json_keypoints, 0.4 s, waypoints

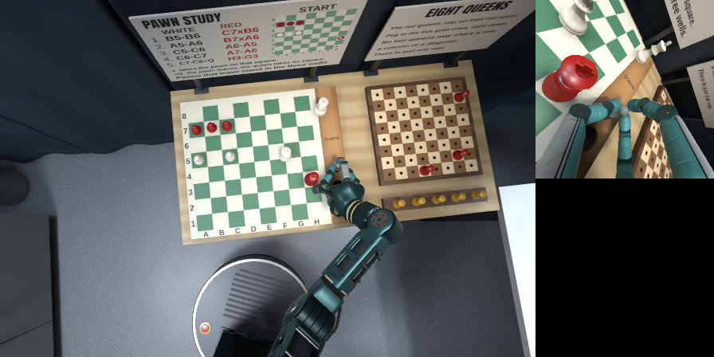R 620 -93 43, 77 24 -59, 54 -74 41, 13, tips 0 -15 152, 12 7 152, -13 8 152. Base. Camera 419 56 1015, 12 3 -99, 26 -96 0
{"arm": {"points": [527.3, -122.2, 113.4, 611.0, -81.2, 36.0, 628.8, -105.6, 49.4], "thumb": [0.0, -15.3, 152.1], "index": [12.0, 6.9, 152.0], "middle": [-13.2, 7.6, 152.0]}, "base": [0.0, 0.0, 0.000]}

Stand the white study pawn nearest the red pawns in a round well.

{"arm": {"points": [526.2, -122.3, 112.4, 613.3, -86.1, 37.6, 624.1, -100.9, 45.7], "thumb": [0.0, -12.3, 150.1], "index": [10.9, 4.9, 151.3], "middle": [-11.2, 5.6, 151.0]}, "base": [0.4, 0.0, 0.000]}
